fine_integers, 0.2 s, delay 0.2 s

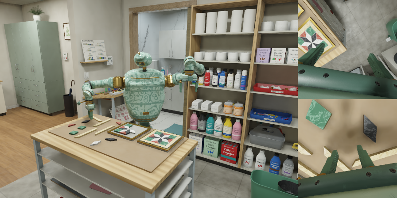R 234 -485 954, 0 1 -100, -92 -39 -1, 48. L 481 285 1218, 0 0 -100, 0 100 0, 110. Base. Camera 1949 -209 1555, -96 13 -26, 13 99 0
23360,-48520,95435,-26153,17225,40,4778,48121,28522,121832,5,31410,63,11000,0,0,0

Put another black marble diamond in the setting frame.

17976,-53592,94336,-25366,18508,-15,4778,48119,28526,121832,8,31408,77,11000,-1,2,0
